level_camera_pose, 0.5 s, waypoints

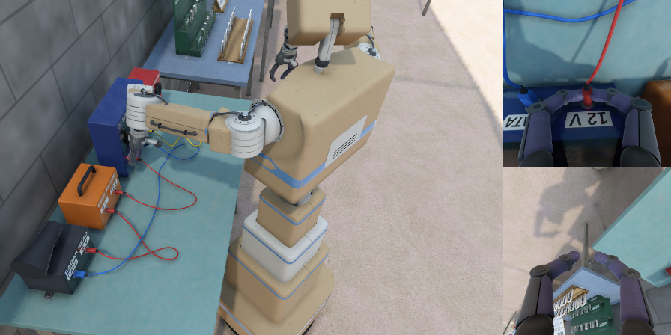R 185 835 1373, -12 97 21, -88 0 -47, 23, tips 0 -20 146, 0 19 147. L -352 997 986, -21 98 2, -12 -1 -99, 6, tips 0 12 128, 0 -11 129. Base. Camera 1037, 6 71 70, 100 -8 0
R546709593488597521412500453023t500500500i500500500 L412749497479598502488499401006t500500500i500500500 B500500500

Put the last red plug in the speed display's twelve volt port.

Rt500499500 L413749496479598502489500401000t500481487i500529477
